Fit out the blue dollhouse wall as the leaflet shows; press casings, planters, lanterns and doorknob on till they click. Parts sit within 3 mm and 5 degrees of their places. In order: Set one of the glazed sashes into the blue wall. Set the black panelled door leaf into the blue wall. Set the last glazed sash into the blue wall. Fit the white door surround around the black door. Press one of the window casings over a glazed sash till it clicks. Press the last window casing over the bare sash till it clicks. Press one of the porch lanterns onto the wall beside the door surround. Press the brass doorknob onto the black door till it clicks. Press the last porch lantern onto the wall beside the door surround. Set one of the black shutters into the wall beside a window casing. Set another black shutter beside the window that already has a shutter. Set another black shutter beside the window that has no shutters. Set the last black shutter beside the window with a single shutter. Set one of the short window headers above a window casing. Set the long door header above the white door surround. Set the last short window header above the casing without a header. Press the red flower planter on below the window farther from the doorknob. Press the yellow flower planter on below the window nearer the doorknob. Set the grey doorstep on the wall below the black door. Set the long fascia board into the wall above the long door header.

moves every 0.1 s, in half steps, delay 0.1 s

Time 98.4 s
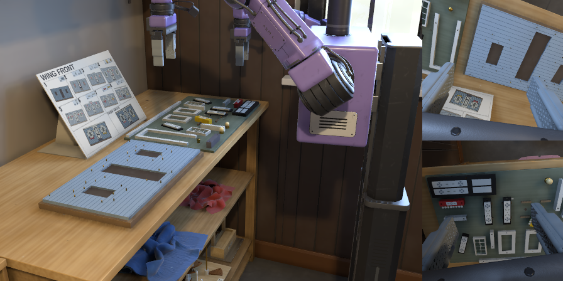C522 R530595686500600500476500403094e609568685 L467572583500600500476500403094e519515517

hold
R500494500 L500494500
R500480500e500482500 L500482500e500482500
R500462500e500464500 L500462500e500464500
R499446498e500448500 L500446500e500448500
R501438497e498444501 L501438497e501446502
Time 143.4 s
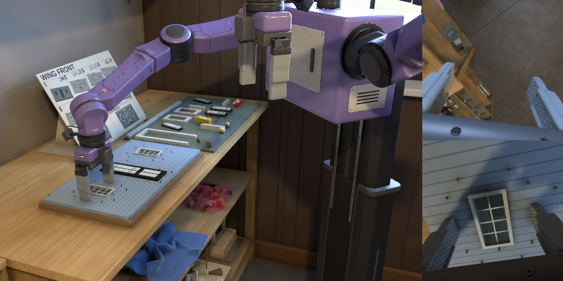C522 R426644520500600500537500593094e476559580 L522555443500600500539500408094e603516425

R500468500
R507452519
R519452553
R532466589
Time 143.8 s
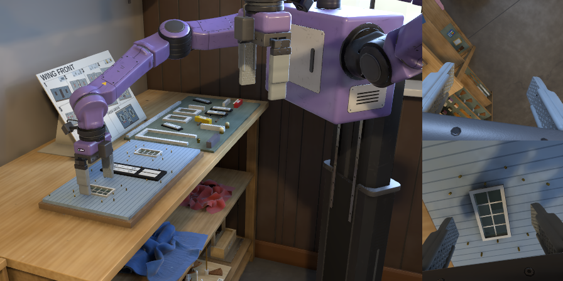C522 R426638521500600500537500593094e475556582 L522555443500600500539500408094e603516425

R538482612
R542494623
R545500626
R546502624
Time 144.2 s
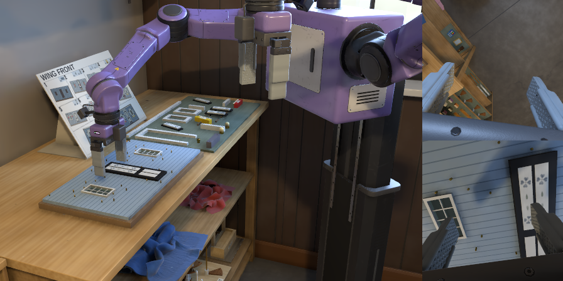C522 R434635543499600500537501593094e473546609 L522555443500600500539500408094e603516425

R544502624
R544502624
R545502626
R545502626
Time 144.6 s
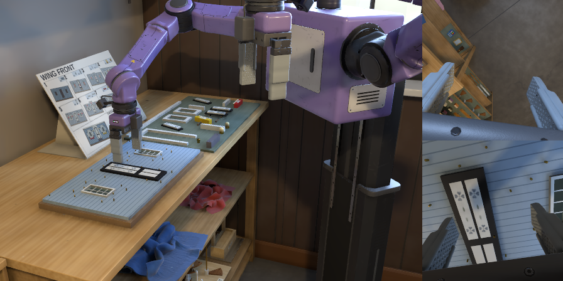C522 R442635564499600500537501593094e478543631 L522555443500600500539500408094e603516425

R543502627
R543502627
R545504626
R545504626
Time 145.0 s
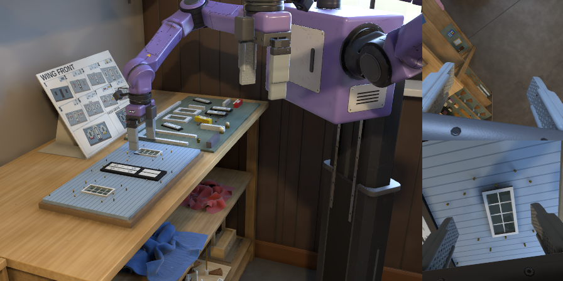C522 R448635584500600500537501593094e487544645 L522555443500600500539500408094e603516425

R544504624
R544504622
R543504621
R540502613
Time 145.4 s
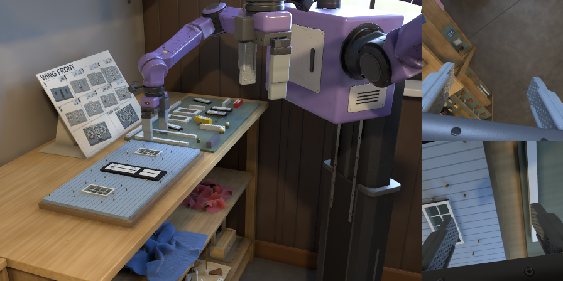C522 R456636605500600499537501593094e506551663 L522555443500600500539500408094e603516425

R536502602
R530502583
R524504566502500499500
R516502545
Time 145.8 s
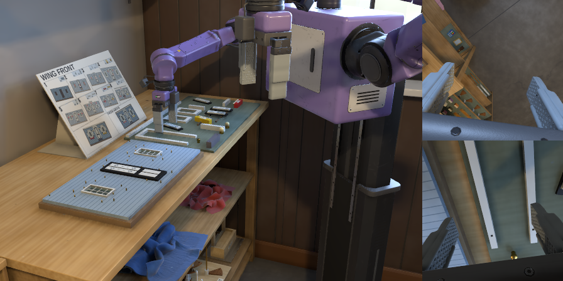C522 R462636622500600499537501593094e526562671 L523555443500600500539500408094e603516425

hold
hold
hold
hold
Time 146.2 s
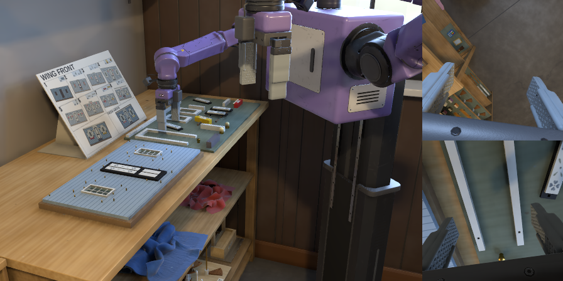C522 R464636626500600500537500593094e532564672 L522555443500600500539500408094e603516425

R500520500
R501538502
R500550500
R500548500500498500500
